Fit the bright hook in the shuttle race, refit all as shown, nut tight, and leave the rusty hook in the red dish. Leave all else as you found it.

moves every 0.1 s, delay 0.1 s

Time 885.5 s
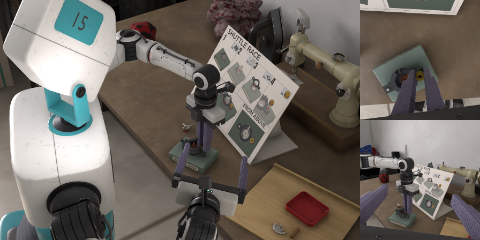C539 R524713484518509598597514481128e483765381 L521778561500600500569500427016e462712607

L500500500500446499500
L500500500500447499500e499498501
L500500500500447500500
L500500500500446500500
L500500500500446500500
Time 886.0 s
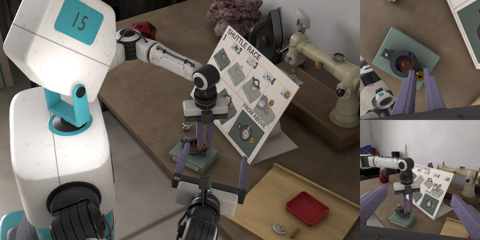C539 R524713484518509598597514481128e483765381 L521778561500600500598500521016e462712607

L500500500500446500500e501497500
L500500500500446500500
L500500500500446500500
L500500500500446500500
L500500500500446500500
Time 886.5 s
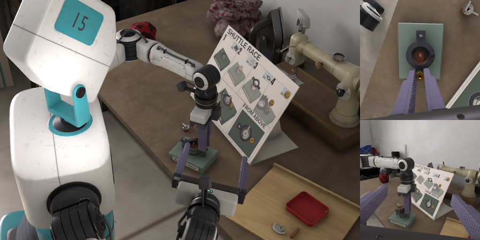C539 R524713484518509598597514481128e483765381 L521778561500600501531500595016e462712607

L500500500500446500500e499498501
L500500500500447500500
L500500500500447500500
L500500500500446500500
L500500500500446500500e499499501
